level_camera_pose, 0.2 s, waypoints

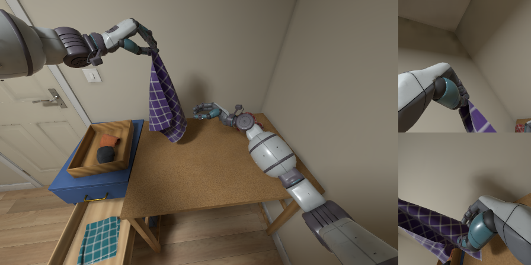R -12 434 647, -99 13 -6, -7 0 100, 37, tips 21 30 153, 30 87 155, 6 87 155. L -174 139 645, 62 58 53, -44 82 -38, 0, tips 16 -48 154, 26 -59 153, 6 -63 156. Base. Head -7 41. Camera 1507, 0 66 75, 100 0 0
R497608412401513494493500600037t500500500i500500500m500500500 L456535411562558553456582462000t500500500i500500500m500500500 B500500500 E500500

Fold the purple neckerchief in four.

R497608411401513490490500600037 L457535411566558547452581466000t509469488i502515493m501511494
